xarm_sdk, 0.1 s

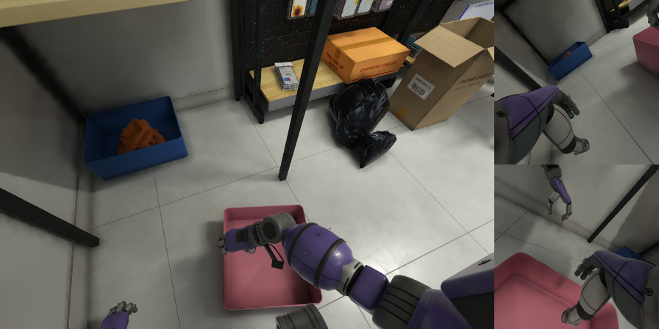R 431 -62 184, 2 2 -100, 39 92 2, 70, tips 15 4 124, 21 89 125, 4 89 125, -13 89 122. L 362 277 162, 9 0 -100, -100 0 -9, 50, tips 15 -14 125, 21 -79 125, 4 -79 125, -12 -80 122. Base. Head -22 55. Camera 264 -27 912, 53 -21 -82, -37 -93 0
right.set_servo_cartesian([430.6, -62.4, 184.3, 178.8, 0.5, 157.1])
right.set_gripper_position(618)
right.move_thumb(14.8, 4.2, 124.4)
right.move_index(21.3, 88.7, 125.3)
right.move_middle(3.9, 89.2, 125.3)
right.move_ring(-12.5, 89.5, 122.0)
left.set_servo_cartesian([362.4, 276.8, 162.1, -175.0, -0.1, -90.0])
left.set_gripper_position(443)
left.move_thumb(15.2, -14.3, 124.6)
left.move_index(20.7, -79.2, 125.5)
left.move_middle(4.3, -79.4, 125.4)
left.move_ring(-12.3, -79.9, 121.7)
base.move(0.0, 0.0, 0.0)
head.move(-22.0, 55.1)

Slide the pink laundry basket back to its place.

right.set_servo_cartesian([416.1, -95.6, 197.4, 177.8, 0.4, 150.7])
right.move_thumb(14.8, 4.4, 124.4)
right.move_index(21.3, 88.9, 125.2)
right.move_middle(4.0, 88.6, 125.5)
right.move_ring(-12.5, 89.1, 121.9)
left.set_gripper_position(442)
left.move_thumb(15.3, -14.5, 124.5)
left.move_index(20.6, -79.3, 125.5)
left.move_ring(-12.2, -79.2, 121.6)
base.move(0.1, 0.1, 0.0)
head.move(-21.9, 55.0)
